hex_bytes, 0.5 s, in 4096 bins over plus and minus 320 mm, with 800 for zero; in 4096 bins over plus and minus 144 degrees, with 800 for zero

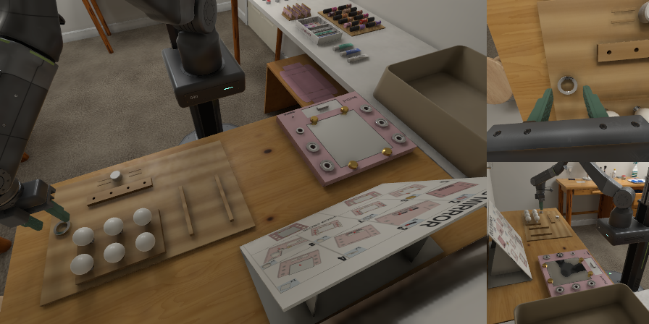R -461 496 204, 0 100 0, 94 0 34, 48. Base. Camera 553, -2 81 59, 100 3 0

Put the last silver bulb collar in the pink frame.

7FC7FB8CA800800800911800800800
